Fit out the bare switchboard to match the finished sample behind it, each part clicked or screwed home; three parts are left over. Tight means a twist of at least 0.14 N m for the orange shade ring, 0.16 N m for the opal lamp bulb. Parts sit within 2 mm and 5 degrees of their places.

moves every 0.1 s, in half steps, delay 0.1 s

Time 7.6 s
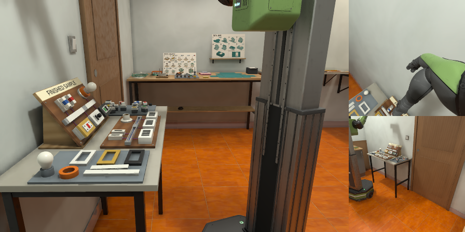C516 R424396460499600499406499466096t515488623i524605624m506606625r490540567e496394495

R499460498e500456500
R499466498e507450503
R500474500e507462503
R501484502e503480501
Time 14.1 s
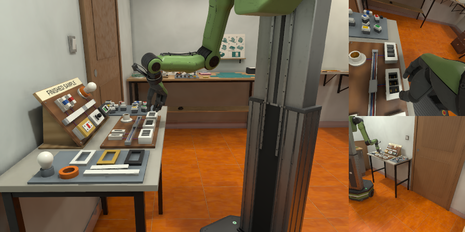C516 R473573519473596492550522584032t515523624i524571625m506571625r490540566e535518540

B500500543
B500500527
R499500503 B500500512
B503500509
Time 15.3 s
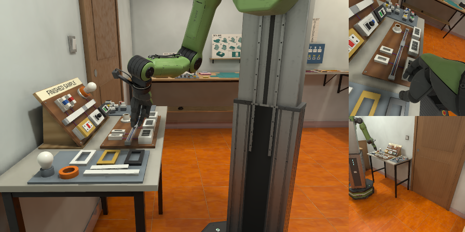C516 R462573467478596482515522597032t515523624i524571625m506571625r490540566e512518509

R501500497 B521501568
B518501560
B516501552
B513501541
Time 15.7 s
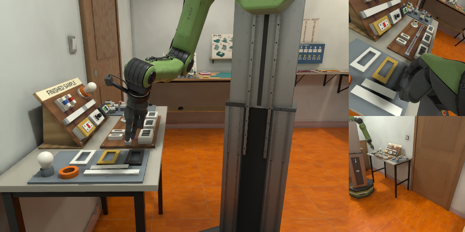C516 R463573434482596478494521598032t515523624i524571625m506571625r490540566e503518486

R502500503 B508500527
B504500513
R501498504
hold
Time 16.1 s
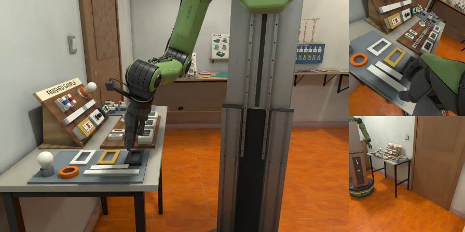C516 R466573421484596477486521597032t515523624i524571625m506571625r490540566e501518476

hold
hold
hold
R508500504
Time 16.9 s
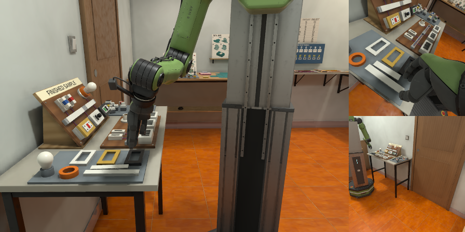C516 R467573423485596476485522596032t515523624i524571625m506571625r490540566e502518478

hold
hold
R499524498508506494500
R495550496519510489500
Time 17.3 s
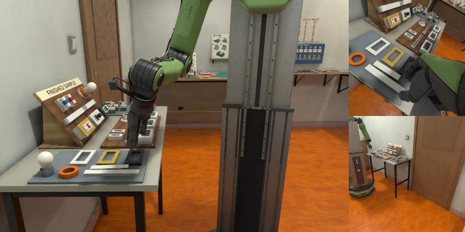C516 R467573423485596476485522596032t515523624i524571625m506571625r490540566e502518478

R495566496526514485500
R501572497528514481500
R504564502523510484500
R505552504512506489500
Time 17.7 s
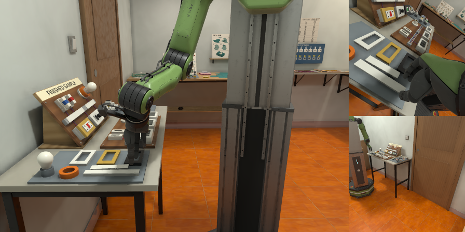C516 R467586423495600494496506600032t515523624i524571625m506571625r490540566e501519464

R502538503504504495500
R501524502
R501512502
R500504500500500500500
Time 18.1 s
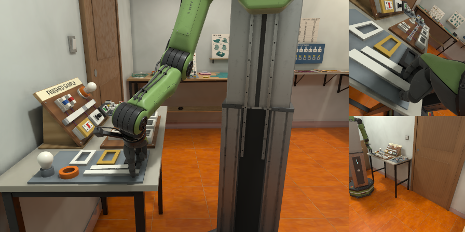C516 R468595424500600500499500600032t515523624i524571625m506571625r490540566e501519457

hold
hold
Rt500504500i500496500m500496500
hold
Rt500504500i500495500m500496500
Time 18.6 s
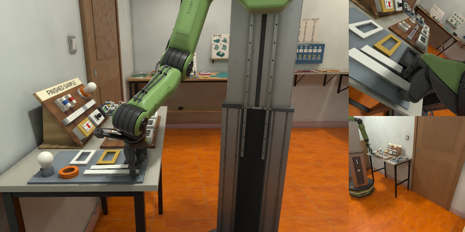C516 R468595424500600500499500600030t515525624i524570625m506568625r490540566e501519456

Rt500504500i500495500m500496500
Ri500495500m500496500
Rt500504500i500494500m500496500
Rt500499500i500493499m500501500
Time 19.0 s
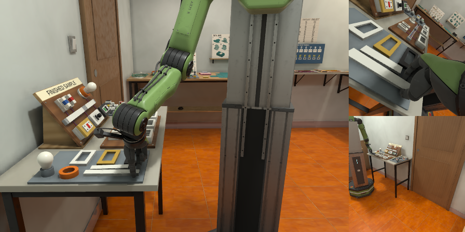C516 R468595424500600500499500600023t515528624i524566626m506564625r490540566e501519457

Ri500492499m500501500
Rt500501500i500497500m500499500
Rt501508498i499496499m500496499r500500499
Rt501514497i498494498m500494498r500500497
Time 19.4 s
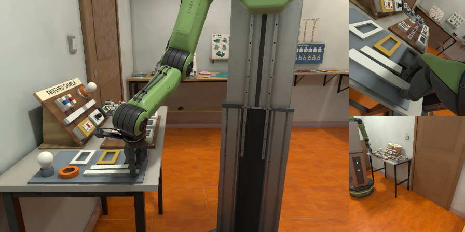C516 R468595424500600500499500600022t515527625i524563626m506564625r490540566e501519457

Rt501516495i498492497m500493497
R498502494t501515496r500500497
R495500486i499491497r500500497
R491500480
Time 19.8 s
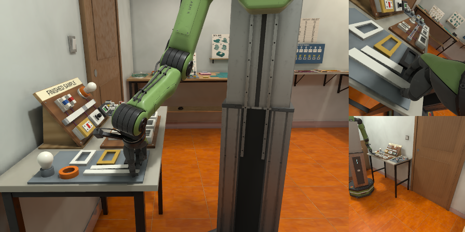C516 R467595424500600500499500600019t515530624i524563626m506563625r490540562e500519456

R489502481499500498500r500501497
R493502486
Rr500501497
hold
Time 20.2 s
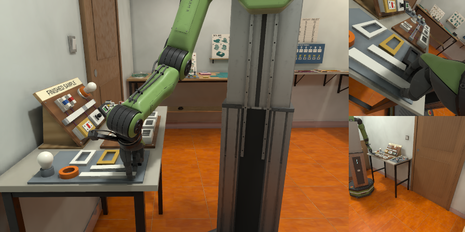C516 R466595420501600500499500600019t515529624i524563626m506563625r490541559e499518452

R499502498
Rr500501499
Rt501507498i499496499m500496499
Rt500499500i500499500m500499500r500500501
Rt500499500i500502500m500502500r500499501
Rt500498500i500503500m500503500
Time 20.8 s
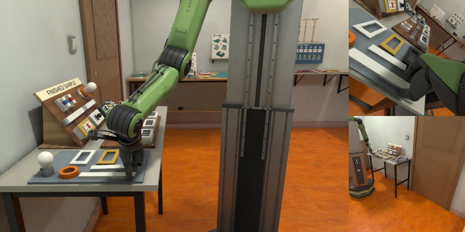C516 R466595420501600500499500600021t515527624i524564626m506564625r490542557e499518452

Rt500497500i500504500m500504500
Rt500495500i500508500m500505500r500500502
Ri500508500m500504500r500499505
Rt500498500i500508500r500499506
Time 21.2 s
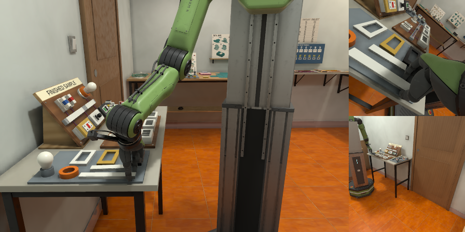C516 R465595420501600499499501600030t515524624i523568625m506569625r490541559e499518452

Rr500499505
Rm500501500r500500503
R499488498495498503500m500502500r500500502
R494468495487494509500
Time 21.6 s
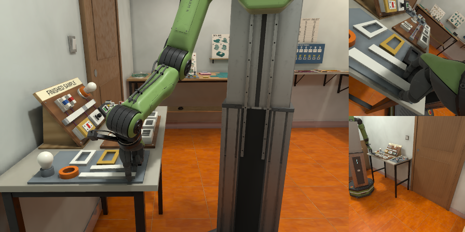C516 R465595420500600499499501600034t515522624i523573625m507570625r490540565e499518452

R492448496481492515500i500498500
R496434501480490516500i500497500m500499500
R496428505481488515500m500499500
R487428506486490515500
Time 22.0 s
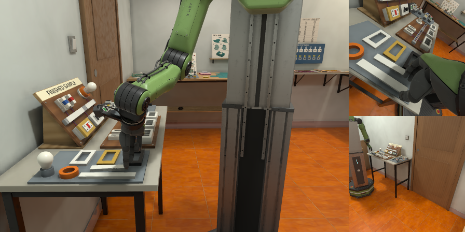C516 R464583419490598485492514599034t515522624i523572625m507571625r490540566e500519464

R466442504496492512500
R436466498507496507500
R422486493514500503500
R431496494514502500500
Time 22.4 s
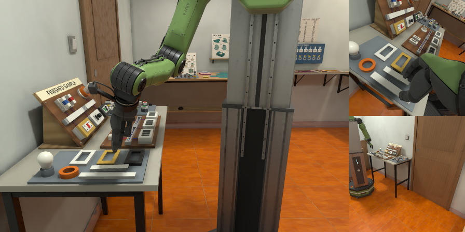C516 R454573419483597484486514598033t515522624i523571625m506571625r490540566e495517470

R456498496509502499500
R483498500504502499500
hold
hold
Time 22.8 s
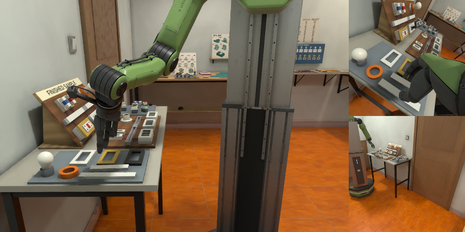C516 R446573418484598490487508599033t515522624i523571625m506571625r490540566e489515463

hold
R502528499507506493500m500501500
R506556498514514485500
R508570497513514484500
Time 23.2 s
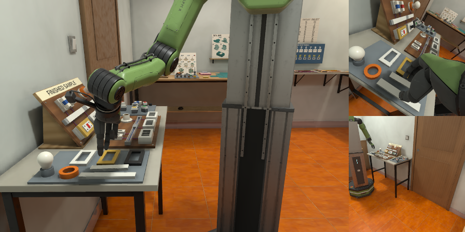C516 R446577419488599494491505599034t515522624i523571625m507571625r490540566e489514461

R505570497508510487500
R504562499503506491500
R504552502500504493500
R502540503499504496500
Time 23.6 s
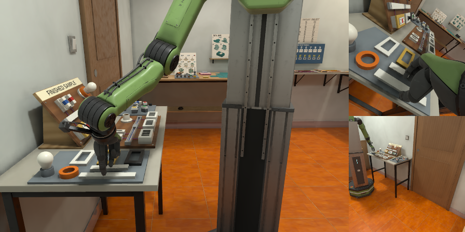C516 R448591419497600500498500600034t515522624i523571625m507572625r490540566e489513447

R501526502
R500512500
R502504499500500500500
hold
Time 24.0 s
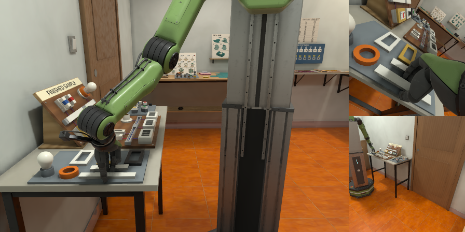C516 R448596419498600500500500600034t515522624i523571625m507571625r490540566e489511443

hold
Rt500508500i500493500m500493500
Rt500504499i500498500m500499500
Rt501513497i499495499m499495499r500501498
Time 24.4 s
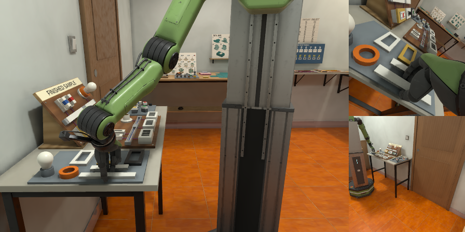C516 R448595419498600500500500600030t515524625i524569625m507569625r490540566e489511442

Rt501506498i500498499m500500499
R497490495497496502500t501506499i500496499m500498499
R488466486490490510500t500503500i500496500m500497500r500500499
R487442487487488516500t500505500m500497500r500500498
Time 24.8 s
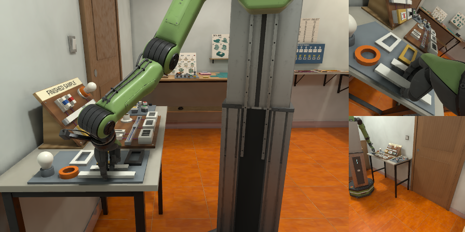C516 R447594418497600498498501600022t516531623i524568625m506567624r490541564e489511444

R493424497490488517500t500507498i499496499m500496499
R498414504490486514500t500509498i499494499m500495499
R499412503489478515500t501510497m500494498
R500414500486468515500t501511497i499494499m499493498r500500499
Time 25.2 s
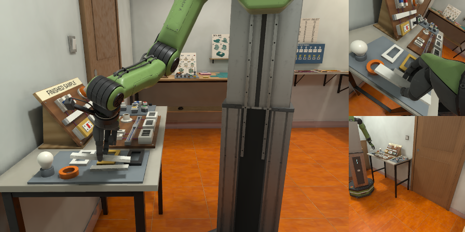C516 R445577417486598488486510599020t515532623i523566625m506566625r490541562e490515459

R500424500485458513500t501513496i499493498m499493498
R502432499486450512500t501514496i499492498m500493498
R506438498490446510500t501516495m500492497
R511446498492450510500
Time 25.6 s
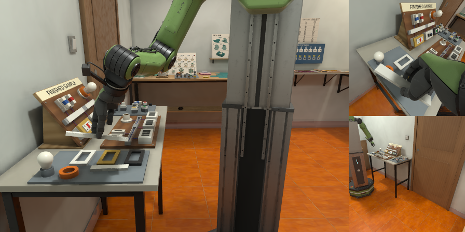C516 R445561416483595472454517587019t515532623i523566625m506565625r490541561e487513476

R512458499496460508500t502518494i499490498m499491497r500500499
R510472500499474506500
R504486499499488503500t502520493i499489497m500489496r500501499
Rt502522492
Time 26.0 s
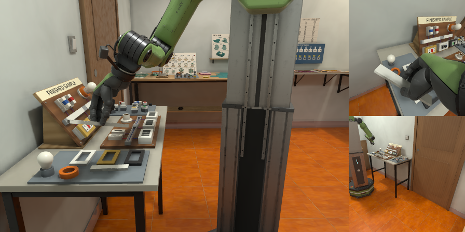C516 R448553416487593466432516572018t515532623i523565626m506565625r490541560e485509486

Rt502523492i499488496m500488496
Rt502524491i499488496m499488495r500500499
Rt503525490i498487496m499487495 B498500499
Rt503526490 B489500496
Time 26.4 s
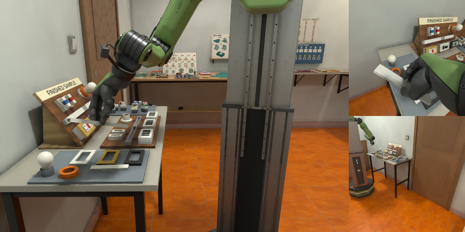C516 R447552416487593466432516571018t515532624i524565625m506565625r490542559e484509487

Rt503527489i498486496 B476500490
Rt503528488i499486495m499486494r500500499 B464501484
Rt503529488i498485495 B454501479
Rt504530487m499485493r500501499 B445501477
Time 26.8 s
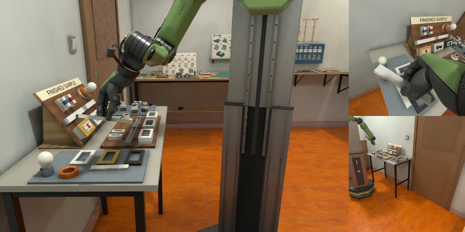C516 R449553431486593467435516574018t515532624i524565625m506565625r490542558e488509498

Rt504531486i498484494 B440501476
Rt504532485m500484493r500501499 B437502474
Rt504533485i498483494 B438502474
R501500502t504534484m500483493r500500499 B442501477
